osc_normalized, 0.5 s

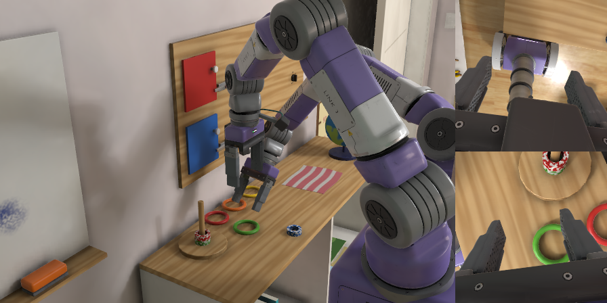R 541 -172 111, 13 57 -81, 98 -21 1, 68. L 429 13 302, 0 0 -100, 0 -100 0, 94. Camera -126 910 782, 52 -77 -37, -83 -55 -2

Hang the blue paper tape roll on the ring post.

[-0.512, -0.405, -0.119, 0.005, 0.003, 0.238, -0.45, 0.000, 0.000, 0.000, 0.000, 0.000, 0.000, -1.00]
